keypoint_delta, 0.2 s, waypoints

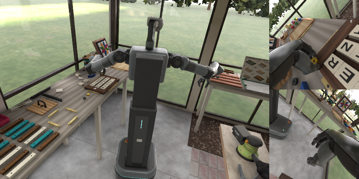R 777 806 1538, 2 100 -1, -94 2 34, 44, tips 17 17 124, 26 77 125, 6 77 124, -13 40 67. L -309 851 1746, -1 100 -1, -62 -1 -79, 19, tips 17 -30 123, 25 -66 124, 6 -65 124, -13 -42 57. Base. Camera 1744, 4 51 86, 100 -8 0

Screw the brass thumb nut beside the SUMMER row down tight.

R500500501495500501504500498t500500500i500500500m500500500r500500499 L500501501503499521499499480t501486496i499508498m500507497r500500500 B500500500
